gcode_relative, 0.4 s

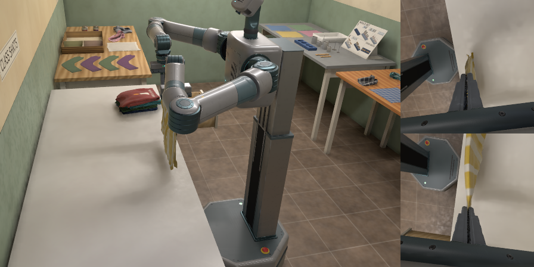R 406 -183 1061, -3 4 -100, 100 0 -3, 3. L 405 113 1061, -3 -4 -100, 100 0 -3, 3. Base. Camera 679 1534 1805, -23 -84 -49, -97 24 4

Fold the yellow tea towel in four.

T1 G91 G1 X-7.4 Y-1.6 Z-18.2 A-0.1 B2.0 C-0.1 S0.0
T2 G91 G1 X-7.2 Y1.1 Z-16.7 A0.3 B2.0 C-0.2 S5.9
